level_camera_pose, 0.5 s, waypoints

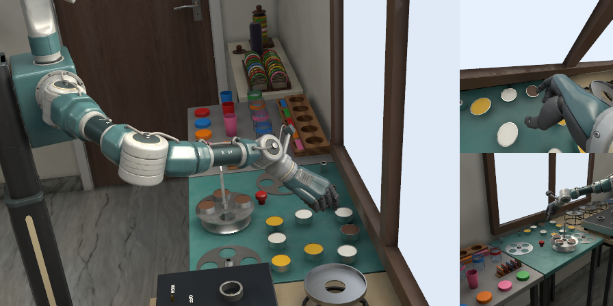R 161 843 1325, 21 92 34, 85 0 -53, 40, tips 15 9 125, 15 85 125, 6 44 74, -10 40 66, -21 39 60. Base. Camera 1745, -4 46 89, 100 9 0
R540711581521592534585500447040t500500500i500500500m500500500r500500500l500500500 B500500500

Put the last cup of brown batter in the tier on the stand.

R555717575544588516535500406041i500499500m500500499
